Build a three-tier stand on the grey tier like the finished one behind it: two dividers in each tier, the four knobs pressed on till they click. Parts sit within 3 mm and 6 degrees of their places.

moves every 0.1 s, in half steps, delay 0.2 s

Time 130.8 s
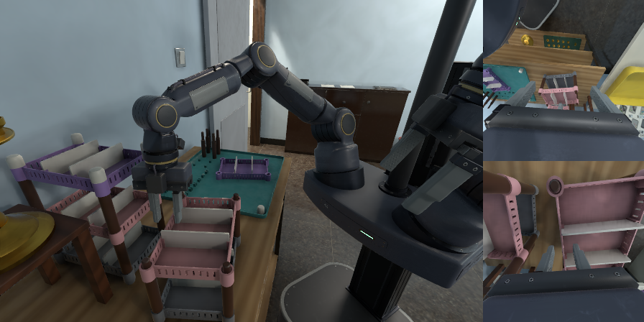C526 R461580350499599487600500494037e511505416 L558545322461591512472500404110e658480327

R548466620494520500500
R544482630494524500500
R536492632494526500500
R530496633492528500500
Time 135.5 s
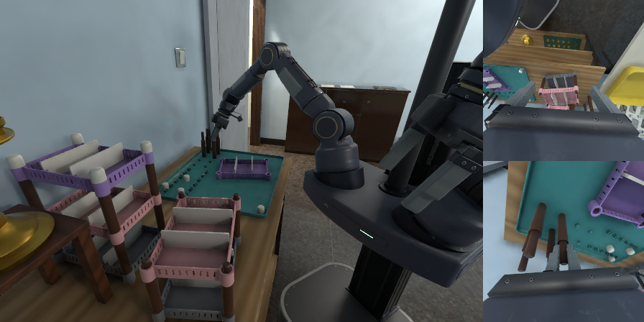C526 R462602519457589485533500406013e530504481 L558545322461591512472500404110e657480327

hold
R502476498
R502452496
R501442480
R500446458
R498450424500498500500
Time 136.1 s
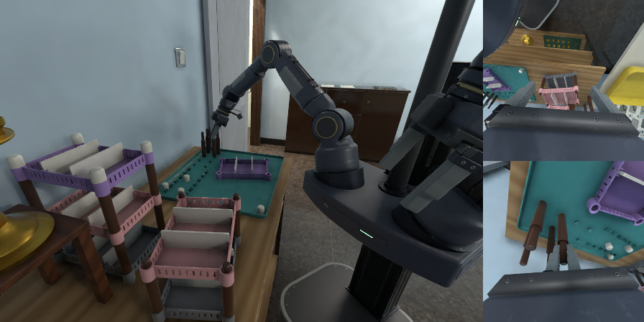C526 R461595518457589485533500405013e533499478 L558545322461591512472500404110e657480327

R499452394500496498500
R498450372500494500500
R498454370500494500500
R498456368500494500500
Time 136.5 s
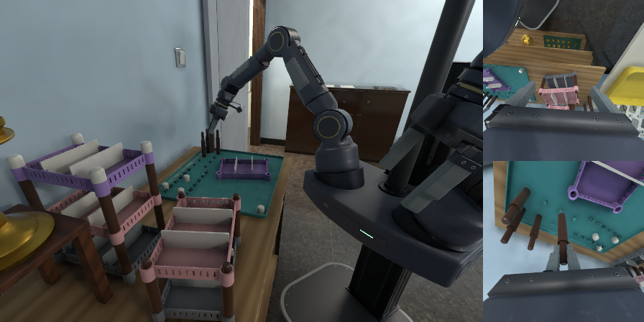C526 R461584500458589485534500406013e540488468 L558545322461591512472500404110e657480327

R496458370498494500500
R496458366498492500500
R498460368500492500500
R498460368500492500500
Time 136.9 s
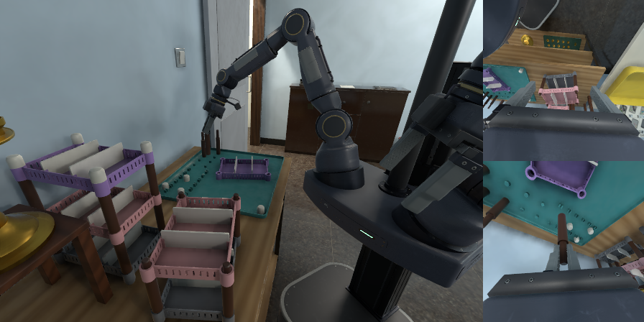C526 R460575471458589482539500408013e549481460 L558545322461591512472500404110e657480327

R496460366500492500500
R496462366498490500500
R497462364498490500500
R498464366500492500500
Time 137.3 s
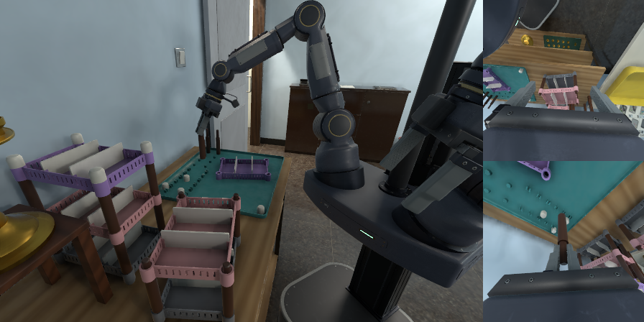C526 R459567441459589480545500411013e552478457 L558545322461591512472500404110e657480327

R496466366500492500500
R495466364498490500500
R498466368498490500500
R498468368500492500500
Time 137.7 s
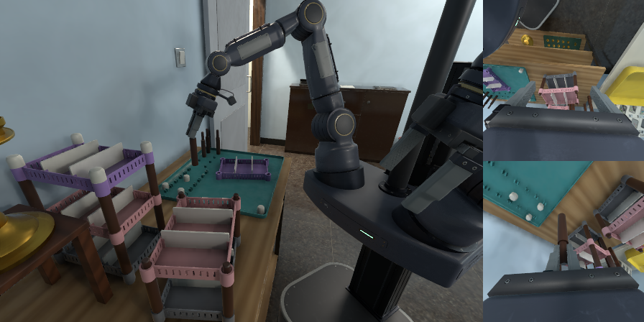C526 R458559411461589477551500414013e547479452 L558545322461591512472500404110e657480327

R497468362500492500500
R498472368498492500500
R498474368498492500500
R497474364500492500500
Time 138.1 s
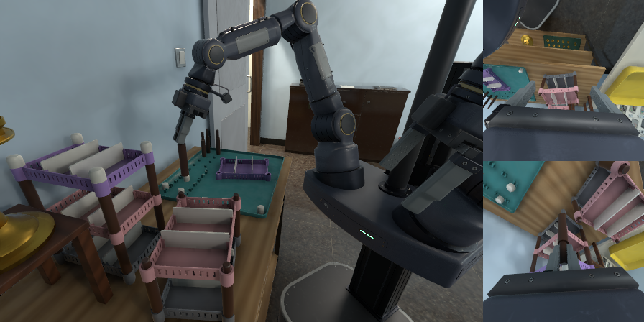C526 R457553382463589475556500417013e538481441 L558545322461591512472500404110e657480327

R495476364500494502500
R496480366498494502500
R497486364498494500500
R498498370
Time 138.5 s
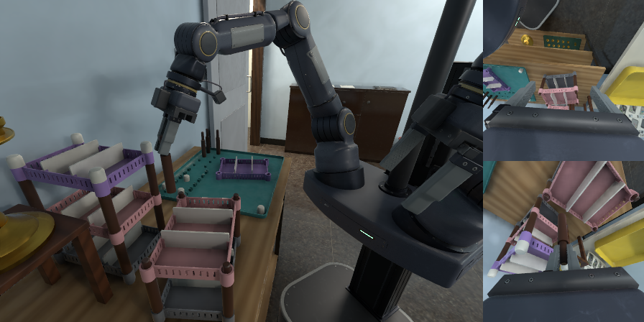C526 R456547351464589473561500421013e529487422 L558545322461591512472500404110e657480327

R498510372498496502500
R498528406
R497540444
R499534478
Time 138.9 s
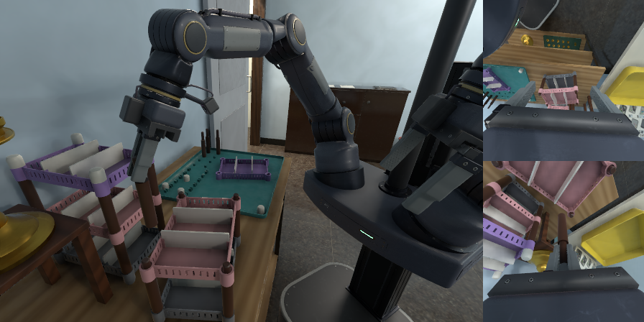C526 R456549323465589471563500423013e524498400 L558545321461591512472500404110e658480327

R500520496500500500500e490512496
R502510504
R500502504
hold
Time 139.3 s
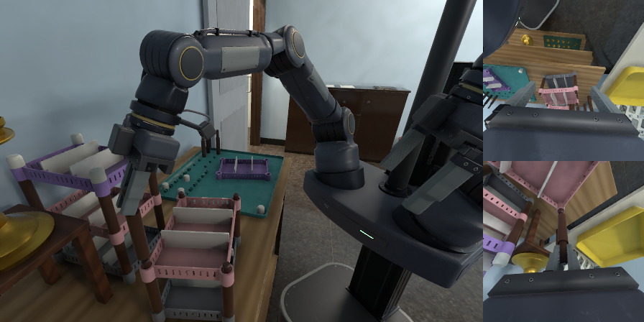C526 R456556318465589471563500423013e522501398 L558545322461591512472500404110e658480327

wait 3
R500498504
R500498506
hold
hold
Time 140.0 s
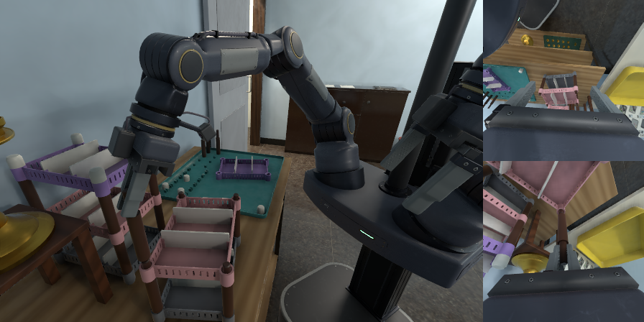C526 R455556318465589471563500423013e522501398 L558545321461591512472500404110e658480327

hold
R502500502
R502506502
R504508502
R504510502
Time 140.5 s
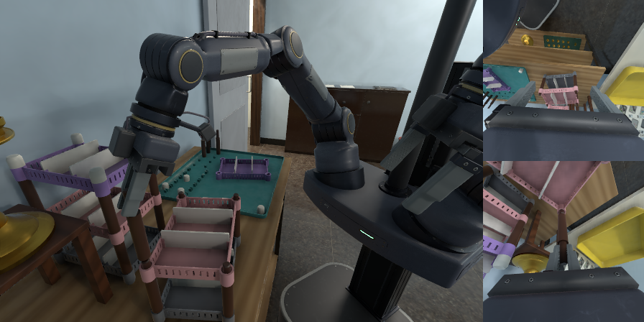C526 R455557319465589471563500423013e522501399 L558545321461591512472500404110e658480327

R502508502
R500510502
R500510502
R502510502
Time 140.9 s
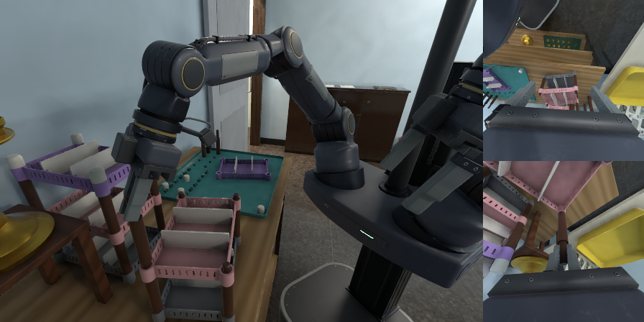C526 R456559319465589471563500423013e522501399 L558545322461591512472500404110e658480327

R502510502
R502510502
R500510502
R500506502
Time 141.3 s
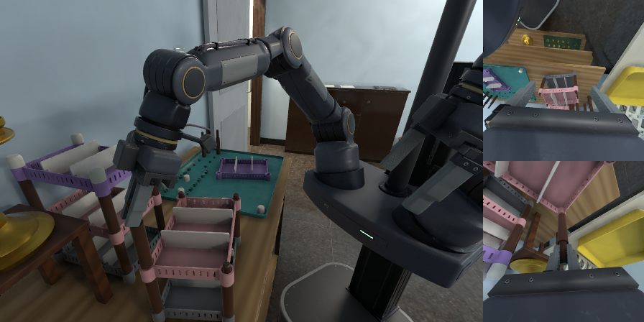C526 R456561318465589471563500423013e522501399 L558545322461591512472500404110e658480327

hold
hold
R500498502
hold
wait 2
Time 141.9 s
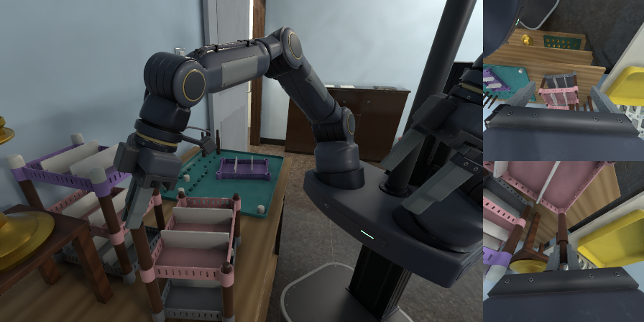C526 R455562318465589471563500423013e522501398 L558545321461591512472500404110e657480327

R502498502500500500515
hold
hold
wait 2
R502486502
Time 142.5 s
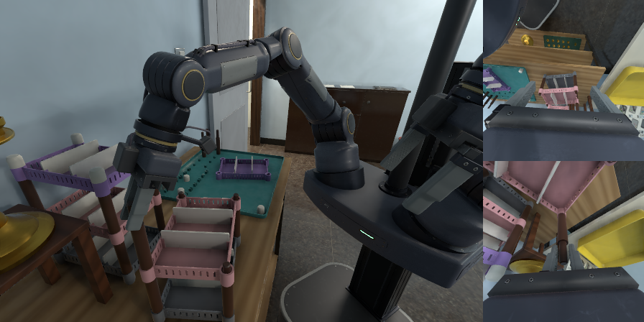C526 R456562318465589472563500423028e522501398 L558545321461591512472500404110e658480327

R502468502498500502508
R504452504
R504444508500500500500
R510456532
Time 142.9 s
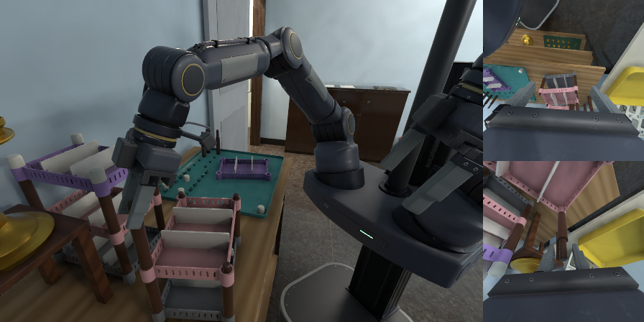C526 R456557319465589471563500423036e523500399 L558545321461591512472500404110e658480327

R513478563500502500500
R515494599500504500500
R516506621502506498500
R512514632502508496500
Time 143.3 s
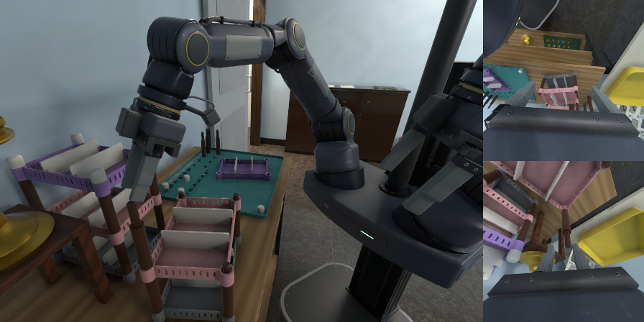C526 R458550328464589471563500422036e526492410 L558545321461591512472500404110e658480327

R510518634502508496500
R508518632502508498500
R506518634502510498500
R505520636504512496500
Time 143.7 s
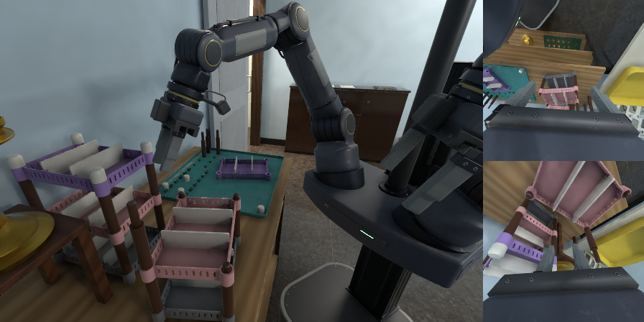C526 R460554360464590475557500418036e533483430 L558545322461591512472500404110e657480327

R503520636504512496500
R500520632502512496500
R500522634502514496500
R500522630504514496500
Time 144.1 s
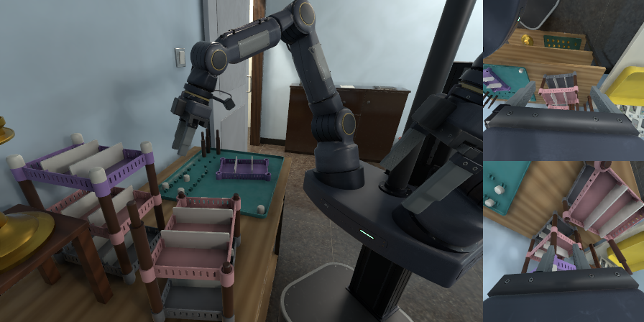C526 R460558386464591479551500414036e541480445 L558545322461591512472500404110e657480327

R498522632504514496500
R496522634502516496500
R496522634502516496500
R496524632502514494500
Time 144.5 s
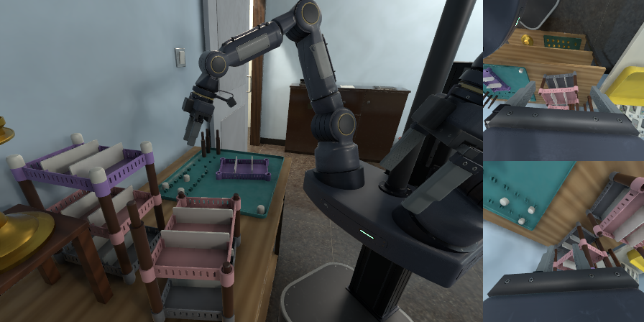C526 R459564419465592485540500408036e547479453 L558545322461591512472500404110e657480327

R494524634502514496500
R492524631502514496500
R492524633502514496500
R492524629502512496500
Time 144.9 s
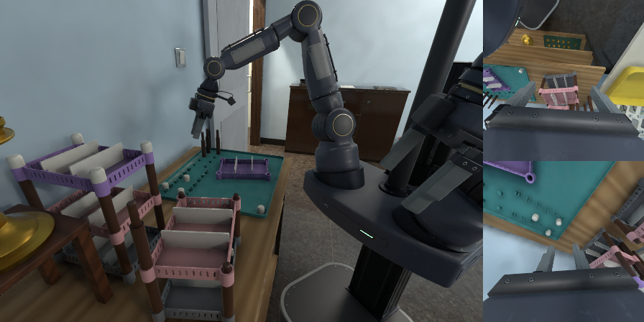C526 R458569445467594489531499405036e547480456 L558545322461591512472500404110e657480327

R490526631502512496500
R488526631502512498500
R488526629502510498500
R488526629502510498500
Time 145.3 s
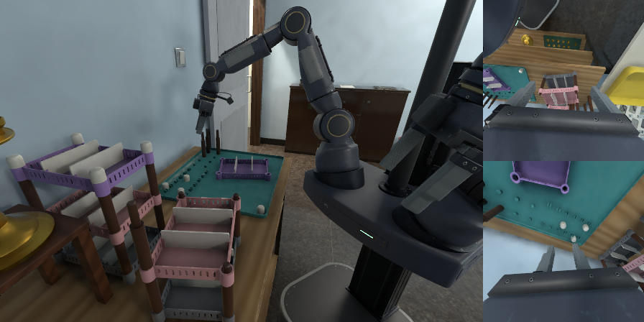C526 R455575473469595492522499402036e540485460 L558545322461591512472500404110e657480327

R486528627502510498500
R484530627502508498500
R484532623
R485530603500504500500
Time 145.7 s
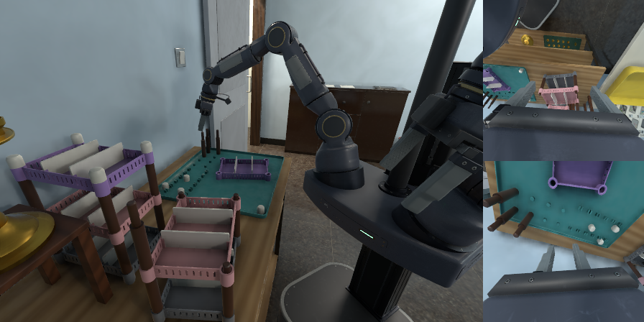C526 R451581502471596495515500401036e529496469 L558545322461591512472500404110e657480327

R488526579
R492522550
R497516522
R500506506
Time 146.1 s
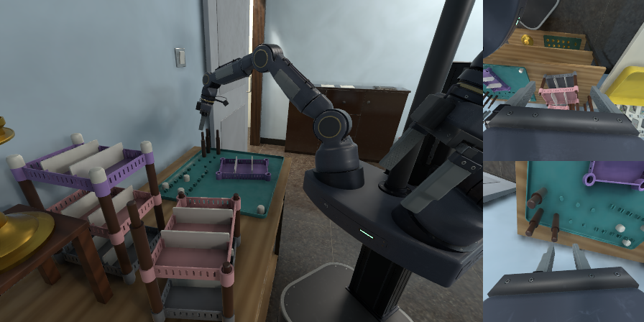C526 R448588523472596496512499401036e522509478 L558545322461591512472500404110e657480327

hold
hold
R502498498
hold
hold
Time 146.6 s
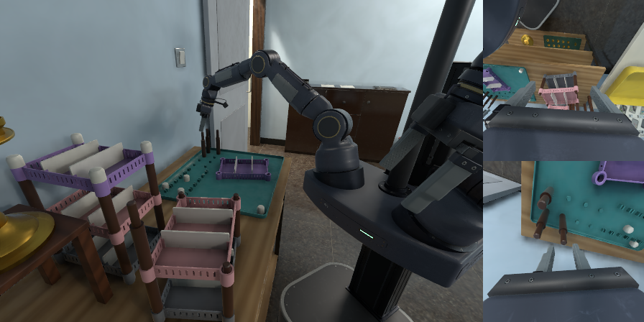C526 R448590524471596496512500401036e522510479 L558545322461591512472500404110e657480327

R504496496
hold
R502498496
hold
hold
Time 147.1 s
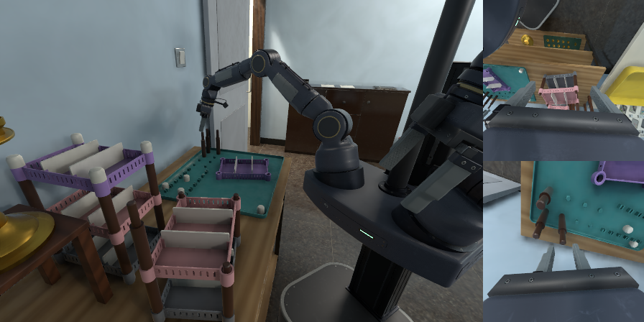C526 R448590524471596496512500401036e522510478 L558545322461591512472500404110e657480327

R504512500
R504530500
R502542500
R500544500502498502500
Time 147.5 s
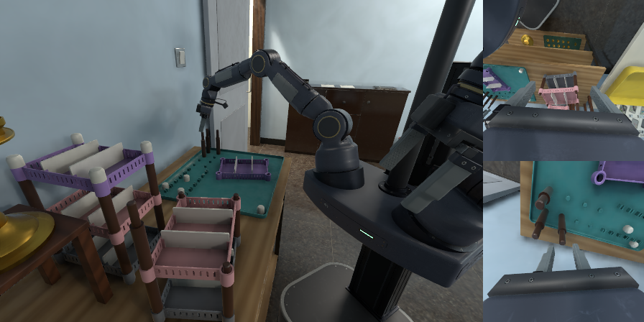C526 R448592524471596496512500401036e521511479 L558545322461591512472500404110e657480327

R502534500
R504522500500500500464
R502508500
hold
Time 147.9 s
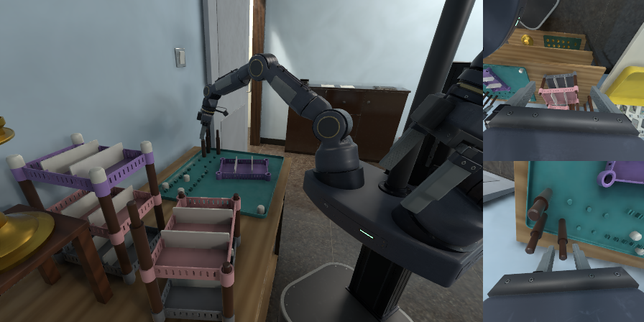C526 R448601524471596496513500401036e520514480 L558545322461591512472500404110e657480327

hold
hold
hold
hold
